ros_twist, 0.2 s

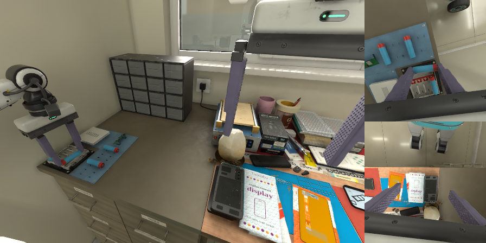R 372 -2 287, 0 0 -100, 0 100 0, 128. L 303 553 63, 0 -1 -100, -100 -2 0, 64. Base. Camera 149 41 430, 75 39 -53, 46 -89 0

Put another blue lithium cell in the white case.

right_twist: {linear: {x: 0.000, y: 0.000, z: 0.000}, angular: {x: 0.00, y: 0.00, z: 0.00}}
right_gripper: {position: 0.128}
left_twist: {linear: {x: 0.007, y: 0.081, z: -0.001}, angular: {x: 0.03, y: 0.01, z: 1.82}}
left_gripper: {position: 0.058}
cmd_vel: {linear: {x: 0.000, y: 0.000}, angular: {z: 0.00}}
